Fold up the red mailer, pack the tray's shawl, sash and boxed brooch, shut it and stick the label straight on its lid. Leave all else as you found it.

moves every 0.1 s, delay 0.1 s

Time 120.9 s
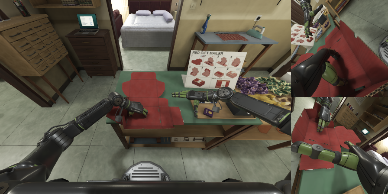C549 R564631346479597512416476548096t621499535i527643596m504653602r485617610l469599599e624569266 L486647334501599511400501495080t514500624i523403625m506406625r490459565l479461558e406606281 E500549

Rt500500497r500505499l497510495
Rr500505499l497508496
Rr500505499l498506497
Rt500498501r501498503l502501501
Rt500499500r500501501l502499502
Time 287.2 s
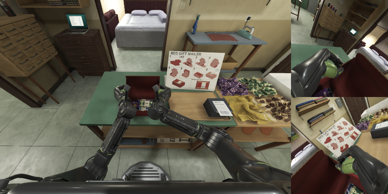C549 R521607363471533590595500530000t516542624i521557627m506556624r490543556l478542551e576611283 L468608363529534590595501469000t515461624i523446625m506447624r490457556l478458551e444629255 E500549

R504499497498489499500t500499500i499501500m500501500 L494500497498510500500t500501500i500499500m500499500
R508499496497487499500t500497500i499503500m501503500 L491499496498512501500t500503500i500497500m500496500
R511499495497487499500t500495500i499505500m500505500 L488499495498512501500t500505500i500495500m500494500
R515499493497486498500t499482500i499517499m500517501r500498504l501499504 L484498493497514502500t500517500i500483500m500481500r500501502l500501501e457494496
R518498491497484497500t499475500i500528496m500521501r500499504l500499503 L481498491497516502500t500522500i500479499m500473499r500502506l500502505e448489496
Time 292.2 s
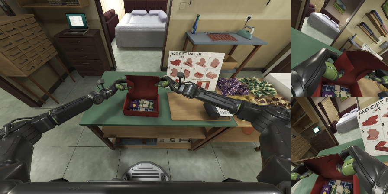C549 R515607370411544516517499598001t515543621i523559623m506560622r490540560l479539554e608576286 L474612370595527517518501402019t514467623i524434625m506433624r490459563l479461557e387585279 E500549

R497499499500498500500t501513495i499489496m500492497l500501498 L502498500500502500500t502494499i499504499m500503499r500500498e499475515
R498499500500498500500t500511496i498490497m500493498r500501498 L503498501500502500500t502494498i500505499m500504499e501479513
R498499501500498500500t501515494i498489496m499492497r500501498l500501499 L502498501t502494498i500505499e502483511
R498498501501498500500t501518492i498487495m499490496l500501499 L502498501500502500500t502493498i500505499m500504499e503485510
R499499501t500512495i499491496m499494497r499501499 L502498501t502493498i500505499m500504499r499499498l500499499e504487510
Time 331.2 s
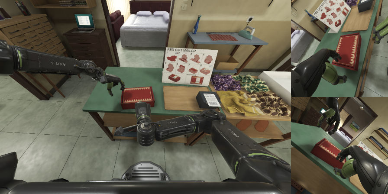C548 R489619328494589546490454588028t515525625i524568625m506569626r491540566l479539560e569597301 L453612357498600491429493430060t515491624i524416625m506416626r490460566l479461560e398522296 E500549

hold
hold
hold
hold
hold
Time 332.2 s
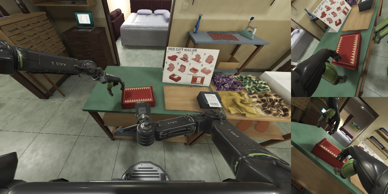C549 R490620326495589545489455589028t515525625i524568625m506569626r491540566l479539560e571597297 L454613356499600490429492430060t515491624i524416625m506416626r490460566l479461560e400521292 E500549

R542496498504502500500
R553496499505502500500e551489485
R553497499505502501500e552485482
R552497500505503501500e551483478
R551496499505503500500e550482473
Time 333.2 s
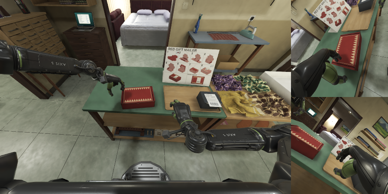C549 R543617327499580561497439580028t515525625i524568625m506569626r491540566l479539560e620578268 L454612356499600491429492430060t515491624i524416625m506416626r490460566l479461560e399521292 E500549

R552497499504502500500e528467454
R551497499505502500500
R552496500506503500500
R552496500505503500500
R552496500505503500500
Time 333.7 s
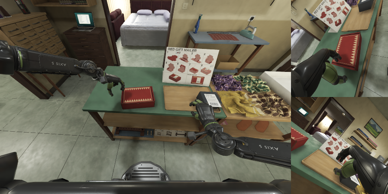C549 R571615328501574567500433574028t515525625i524568625m506569626r491540566l479539560e631562244 L454613356499600491429492430060t515491624i524416625m506416626r490460566l479461560e399521293 E500549

R551496499505503500500
R551496499505502500500
R550496499505502500500
R550496499505503501500
R550495500505503501500
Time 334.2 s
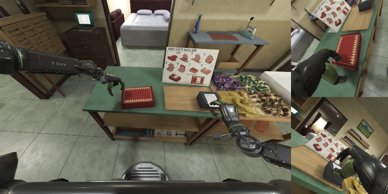C549 R599614328504568574503426568028t515525625i524568625m506569626r491540566l479539560e632550230 L454613356499600491429492430060t515491624i524416625m506416626r490460566l479461560e399521293 E500549

R548499500506503500500
R530517499511502499500
R509534498515501499500
R498527498511500499500
hold
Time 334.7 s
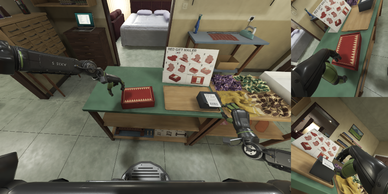C549 R612622328506553585504415553028t515525625i524568625m506569626r491540566l479539560e632557237 L454613356499600490429492430060t515491624i524416625m506416626r490460566l479461560e399522293 E500549

hold
R498498498
R499500500
R500507509
R500514517
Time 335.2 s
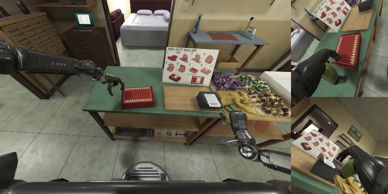C549 R612624330506553585504415553028t515525625i524568625m506569626r491540566l479539560e632559239 L454613356499600491429492430060t515491624i524416625m506416626r490460566l479461560e399521293 E500549

R500517521
R500516520
R500510517
R500503514
R500499513
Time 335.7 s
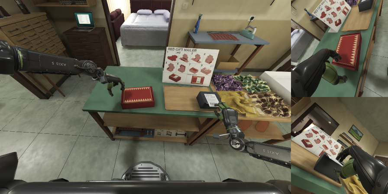C549 R613631340506553585504415553028t515525625i524568625m506569626r491540566l479539560e630567246 L454613356499600491429492430060t515491624i524416625m506416626r490460566l479461560e399521293 E500549

R500499512e498502510
R499499508
hold
hold
hold
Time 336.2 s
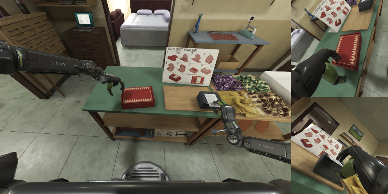C549 R613631343506553585504415553028t515525625i524568625m506569626r491540566l479539560e629567249 L454612356499600490429492430060t515491624i524416625m506416626r490460566l479461560e399521292 E500549

hold
hold
hold
R498499499
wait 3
Rt500506500i500495500m500494500
hold
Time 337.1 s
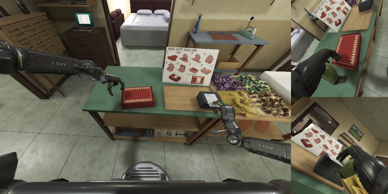C549 R613631343506553585504415553028t515526625i524568625m506569626r491540566l479539560e629567249 L454612356499600491429492430060t515491624i524416625m506416626r490460566l479461560e399521293 E500549

Rt500506500i500495500m500494500
Rt500505500i500495500m500494500
Rt500505500i500495500m500494500
Rt500505500i500495500m500494500
Rt500505500i499495500m500499500
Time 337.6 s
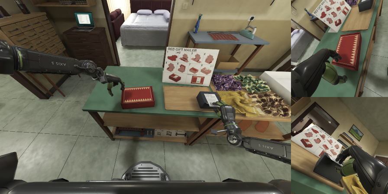C549 R613631343506553585504415553009t515535625i524559625m506559626r491540566l479539560e629567249 L454612356499600491429492430060t515491624i524416625m506416626r490460566l479461560e399521293 E500549

Rt500505500i499495500m500500499
Rt500505500i500499500m500500499
Rt500501499i500498499m500498499
Rt500506497i499495498m500495498r499500499l500500499
R499499499t501508497i499493498m500494498r500500497l501500497
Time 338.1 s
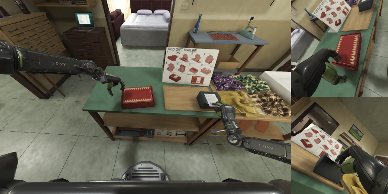C549 R613631343506553585504415553003t515540624i524557626m506558625r490540566l479539560e630567249 L454612356499600491429492430060t515491624i524416625m506416626r490460566l479461560e399521293 E500549

Rt501509497r500500497
Rm500494498r500500497l501500497
Rt501509497i498493497m499493497r500500497l500500497
R499496498t501510497i498492497r500500497 Lt500494500i500505500m500505500
R499490497t501511496m499492496r500500497l500501498
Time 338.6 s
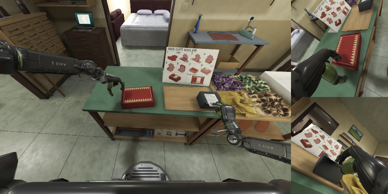C549 R613630343506552585504415552000t515542623i524556625m506556625r490540561l479539555e630567248 L454612356499600491429492430058t515490624i524417625m506417626r490460566l479461560e399521293 E500549

R499479494 Li500505500m500505500
R498467489i498492497r500501498l500501498 Lt500496500i500505500m500505500
R498461486502500500500 Lt500496500i500505500m500505500
R498464488506500500500 Lt500496500i500505500m500505500
R498470489509499499500m500495498r499501498l500501499 Lt500496500i500505500m500506500
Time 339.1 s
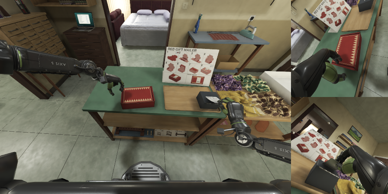C549 R612615339507550586504413550000t515543623i523554625m506554624r491541558l479540552e632558239 L454612356499600491429492430042t515482624i524425625m506425626r490460566l479461560e399521293 E500549

R498472490510499499500 Lt500496500i500505500m500506500
R488478494508499500500 Lt500496500i500505500m500506500
R468488502505498500500r500501499l500501499 Lt500496500i500505500m500506500
R454496509502497500500 Lt500496500i500505500m500506500
R448498512502496500500 Lt500496500i500505500m500506500
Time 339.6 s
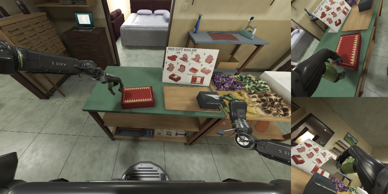C549 R601606338504540592502408540000t516543623i523554625m506554624r490542556l478542551e632559240 L454612356499600491429492430027t515476624i524433625m506435626r490460566l479461560e399521293 E500549

R448498512502496500500 Lt500496500i500505500m500506500
R450498511502496499500 Lt500496500i500505500m500506500
R450498510502496499500e491518531 Lt499496500i500506500m500506500
R450498510501496500500 Lt499495500i500506500m500506500
R449498511501496500500 Lt500495500i500506500m500506500
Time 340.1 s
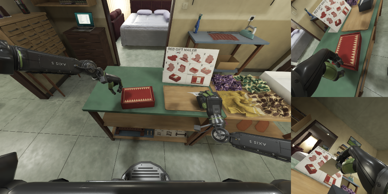C549 R573605345498537593499407537000t516543623i523554625m506554624r490542556l478542551e628569255 L454612356499600491429492430012t515470624i524442626m506444626r490460566l479461560e399521293 E500549

R450498511502497500500 Lt500495500i500506500m500505500
R450498511502497500500 Lt500495500i500506500
R451498511501496500500e478519532 Lt500495500
R452499510501497500500e475518532 L501499503501501499500t500495500
R453500509502498500500t500509497r500501500e472520531 L503499510504503497500t500495500
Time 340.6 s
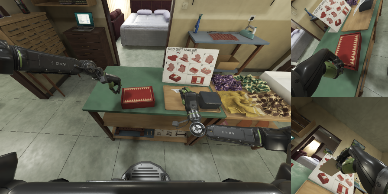C549 R547605351493534594497406534000t516543623i523554625m506554624r490542556l478542551e617580272 L454613357499600491429493430000t515463624i524449626m506449626r490460566l479461560e399522293 E500549

R454502509e469521529 L504500516506505495500t500495500
R454502509e467520527 L505500518506506495500t500497499i499502499m500502499
R455501509501500500500e465518525 L505499518506505495500t501486495i498507497m500507496r500500498l500500498
R455501509e463517524 L505499518506505495500t503476489i496512495m499512493r500500497l500500497
R456501508501500500500e462515521 L505499517506505495500t502481492i498509496m499509495l501500497
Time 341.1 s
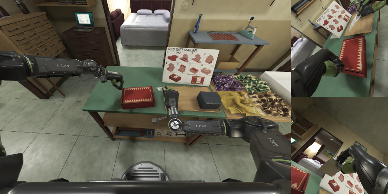C549 R522606356492533594497405533000t515543623i523554625m506554624r490543556l478542551e599591286 L457613367508600501422507437000t515457624i523450625m506451625r490460564l479461558e397534295 E500549

R456501508501500500500e461513519 L505499517507505495500t501492497i499505498m499504498r500500497l501499497
R456501509501500500500e460512517 L506499518507505495500t500500499i501501500m500499500r500500497
R456501509501500500500e459511515 L506500518506506495500l500500498
R466501506e467507510 L505499513505504496500t500499499r500500497l500500498
R485500502 Lm500501500r499499498
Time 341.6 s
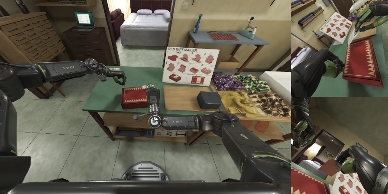C549 R500608361492531595497405531000t515543623i523554625m506554624r490543556l478542551e578597294 L461613377517598510418520446000t515459623i524450626m506450625r491460560l479460554e398546298 E500549

R498499499 L502498500501500500500r499499499l500499500
Lr500499501l500500501
hold
Li499502499m500501499
Lt500497500
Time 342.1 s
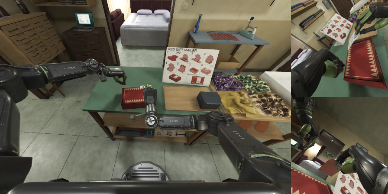C549 R499608361492531595497405531000t515543623i523554625m506554624r490543556l478542551e577597295 L461613377517598511418521446000t515459623i524450626m506450625r490459560l479460555e397546298 E500549

R502499500
R502499500501500500500
R502499499
hold
Ri499494498m500494497
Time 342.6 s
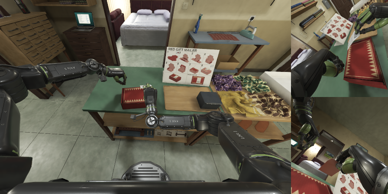C549 R499608362492531595497405531000t515543623i523554625m506554624r490543556l478542551e578597295 L461613377517598511418521446000t515458624i524450625m506450625r490459560l479460555e397546298 E500549

R498500499
R486505501
R473510504
R467512505
R468513504500499500500e466506503
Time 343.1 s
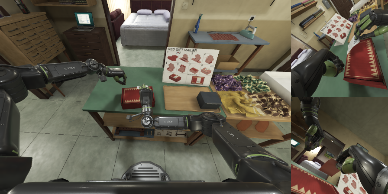C549 R490612363492531595497405530000t515543623i524554625m507554624r490543556l478542551e567601295 L461613377517598511418521446000t515458624i524450625m506450625r490459560l479460555e397546298 E500549

R481514502
R495515500
R502516495
R503514492
R502513491
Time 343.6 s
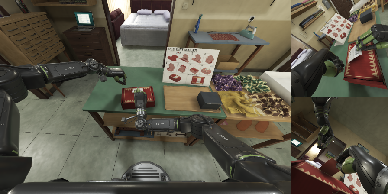C549 R485620363491531595497405531000t515543623i524554625m507554624r490543556l478542551e561604294 L461613377517598511418521446000t515458624i524450625m506450625r490459560l479460555e398546298 E500549

R501513492
R501513494
R501512495
R502508497
hold
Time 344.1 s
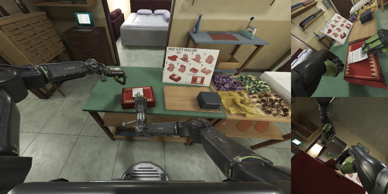C549 R485627360491531595497405531000t515543623i524554625m507554624r490543556l478542551e560607291 L461613377517598511418521446000t515458624i524450625m506450625r490459560l479460555e398546298 E500549

hold
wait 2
L515505501
L530511504
L538515505
L537514505
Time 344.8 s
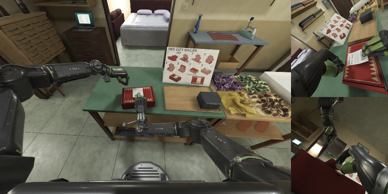C549 R485627360492531595497405531000t515543623i524554625m507554624r490543556l478542551e560607291 L469617378517598511418521447000t515458624i524450625m506450625r490459560l479460555e405548303 E500549

L535514504
L532514504
L521518502
L508521500
L500517499
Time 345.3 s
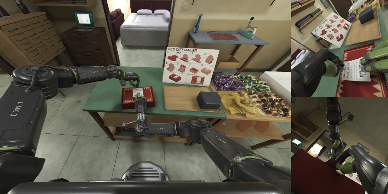C549 R485627360492531595497405531000t515543623i524554625m507554624r490543556l478542551e559607291 L483626381517598511418520446000t515458624i524450625m506450625r490459560l479460555e415554308 E500549

L499511499
L500509499
L501508498
L501506498t500492497i499505498m500504498
Lt502480491i497511495m499511494
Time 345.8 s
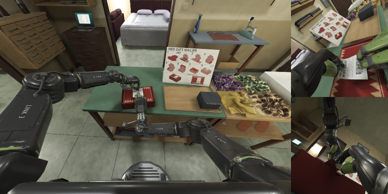C549 R485627360492531595497405531000t515543624i524554625m507554624r490543556l478542551e560607291 L483631381518598512418521446000t515457624i524450626m506450625r490459560l479460555e415558308 E500549

Lt504469483i495517492m498516491r499500499l500499499
Rm499493497 Lt504470483m498515491r499499497l500499498
Lt504472483m498514491
Lr500499497l500499498
Lt504473484i496517491
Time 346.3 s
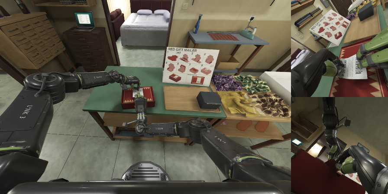C549 R485627360491531595497405531000t515543624i524554625m506554625r490543556l478542551e560607291 L483632381518598512418521446000t515453622i523450626m506452624r490458558l478459553e415558308 E500549

L501504498t504472484i496518491l500500499
hold
hold
R501497499t500505498i499497499m500497498 L501505498r500499499
R501496499t500499500i500499500m500499500 Ll501500499
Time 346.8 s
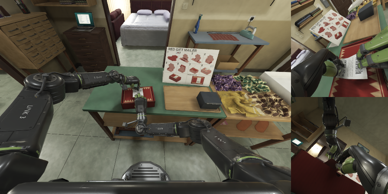C549 R485627361492531595497405531000t515543624i524554625m506554625r490543556l478542551e560607292 L483632381518598512418521446000t515453622i523450625m506453623r490457556l478459551e416558308 E500549

R501496499t500498500i500502500m500502500
R501496498t500496500i500505500m500505500
R501495498t500492500i500508500m500508500r500499502l500499501e500497504
R500495499t500492499r500500504l501498505
R500495499t499493499r500499504l500499503
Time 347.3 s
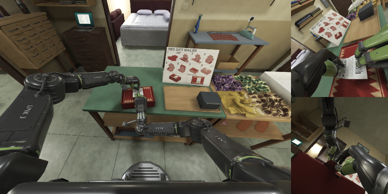C549 R485625361492531595497405531011t515534624i524560625m506560624r490542557l478541552e560606293 L483632381518598512418521446000t515453622i523450625m506453623r490457556l478459551e416558308 E500549

R501495498m500501501r500498506l501499505
Rt500499500r500498505l501499504
Rr500499504
Rt500502500l500500502
Rt500503500r500500502l500500502
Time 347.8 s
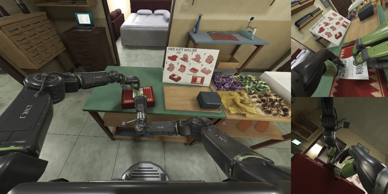C549 R485624360491531595497405531020t515527624i524562625m506562626r490540565l479539558e561605293 L483632381518598512418521446000t515453622i523450625m506453623r490457556l478459551e416558308 E500549

Rt500504500
hold
R501499498t500503500
R501498495
R501497490t499503499
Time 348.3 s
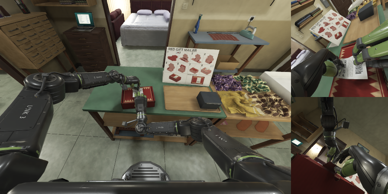C549 R485624360492531595497405531017t515530625i524562625m506562626r490540566l479539560e561606293 L483632381518598512418521446000t515453622i523450625m506453623r490457556l478459551e416558308 E500549

R501496487
R501496485
R501496484
R503495486t500501500
R508489482t501499500
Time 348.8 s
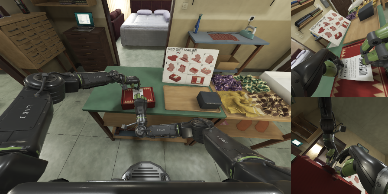C549 R485623354491531595497405531014t514533624i524562625m506562626r490540566l479539560e563607291 L483632382518598512418521446000t515453622i523450625m507452624r490457556l478459551e415558308 E500549

R516484478499500500500e522495499
R529486486496497499500e537488501
R541490498493495499500e551480499
R547492503491494498500e557475496
R547492503490493498500e556471492
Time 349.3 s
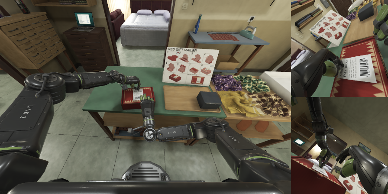C549 R500617348487538592494408538015t515532624i524562625m506562626r490540566l479539560e585599290 L484632382518598512418521447000t515453622i523450625m507452623r490457556l478459551e416558308 E500549

R546493503490493498500e554468487
R546492504490493499500e551465483
R546492504490493499500e548463479
R543493503491494499500e542465477
R527495501495496499500e524478484
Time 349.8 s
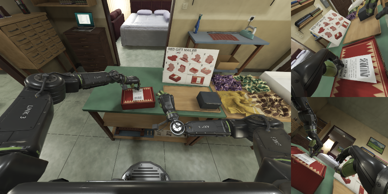C549 R524614350477555581485416552015t515532624i524562625m506562626r490540566l479539560e611581280 L483632382518598512418521446000t515453622i523450625m507452623r490457556l478459551e415558308 E500549

Re508493494
R499499500
hold
hold
hold
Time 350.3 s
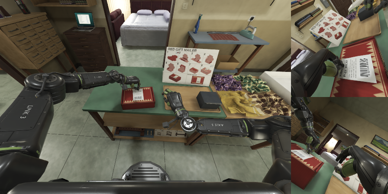C549 R528613350476557579483418554015t515532624i524562625m506562626r490540566l479539560e613579279 L483632382518598512418521446000t515453622i523450625m507452623r490457556l478459551e415558309 E500549

R499500500
hold
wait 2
L500494497
L502485494
L503485480
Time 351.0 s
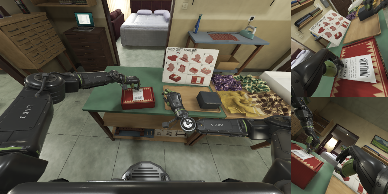C549 R528614350476557578483418555015t515532624i524562625m506562626r490540566l479539560e613579279 L483630381517598511418521447000t515453622i523450625m507452624r490457556l478459551e415555308 E500549

L503494464
L502503471
L501509488
L500513498
L500512500
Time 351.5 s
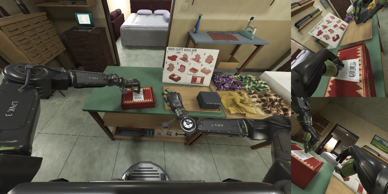C549 R528614350476557579483418554015t515532624i524562625m506562626r490540566l479539560e613579279 L485631371517598511418521446000t515453622i523450625m507452624r490457556l478459551e411551307 E500549

L500506500t503479489i496514493m498510494r500499498l500499499
L499505498
Lt504473484i494516492m498513492r500500499
Li493513494r500500501l500500501
hold
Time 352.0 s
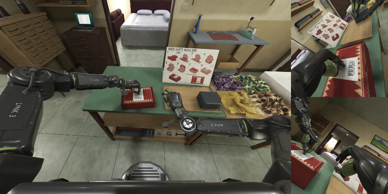C549 R528614350476557579483418554015t515532624i524562625m506562626r490540566l479539560e613579279 L485632371518598512418521447000t516453622i525452624m506452623r490456554l478458550e411552307 E500549

Li495514493m499514492
L498503499i496516492
L498494499r500501500
L498484496
L501484480
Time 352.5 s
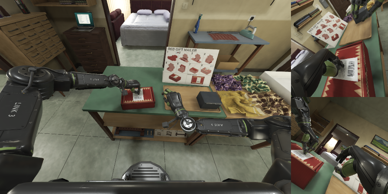C549 R528614349476557578483418555015t515532624i524562625m506562626r490540566l479539560e613579278 L485630370517598511418521446000t515452621i523451625m505453623r490457556l478458551e410549306 E500549

L503494465t504480490i497512494m500510494r499499498l500500499
L502504473t502488494i498507497m499506497l500499498
L501510490t500497498i499502499m500501499r500499498
L500514499t499506501i499497501m501497502r500499499
L499513500i500499501r500500502l501501502
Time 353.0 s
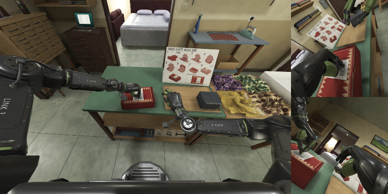C549 R528614350476557579483418554015t515532624i524562625m506562626r490540566l479539560e613579279 L486632361517598511418521446000t515453621i525450625m504453624r490456554l477457549e409544306 E500549

L499507499r500501504l501502504
Lm500497502r500502505l501502504
Lt499504501i500499500m500497502l501502503
Lr500501502l501501502
hold
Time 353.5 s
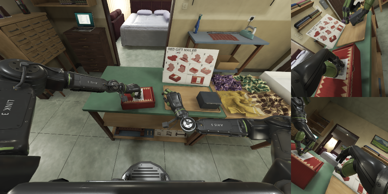C549 R528614350476557579483418554015t515532624i524562625m506562626r490540566l479539560e613579279 L486632362518598512418521447000t515455621i525450625m505453623r490458559l478460554e409545306 E500549

Lm499496502r500500501
R499499499499500499500t500493500i500507500m500507499 L499504498t499505501i501499501
R495499495498499493500t500481500i500519500m500519499 L498493498t499510501i502493502m499490503r500500502l500500502
R492500491497499486500t500471500i500529500m500525500 L497480498t499521502i503482503m499480504l501501503
R490499489496498483500t500470500i500530500m500527501 L497468499t499525502i501477501m500477502r500500502l501502503
R490499488496498483500m500520500 L493468497i499483499m501481500r500500502l500501503
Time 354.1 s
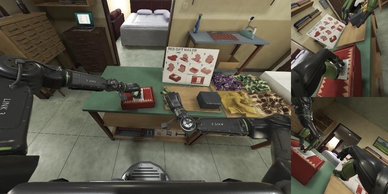C549 R526614347483563576472423557061t515509625i524586626m506583625r490540566l479539560e612577280 L485627361517598511418521446015t514469623i527438628m503439627r490458562l479461556e409539304 E500549

R490500488496498483500 L477475494500499500500i498489498r500500502
R490500489496499483500e490490516 L459484492500498499500i498496499m502496500r500500502
R489499489496499483500 L450489491501497499500t501500500m501499499l500500501
R489500489496498482500 L449490490501497499500t501499501i499501500r500501501e460506470
R490501489495498482500 L451489490500497499500m500501500r500501501e462507467
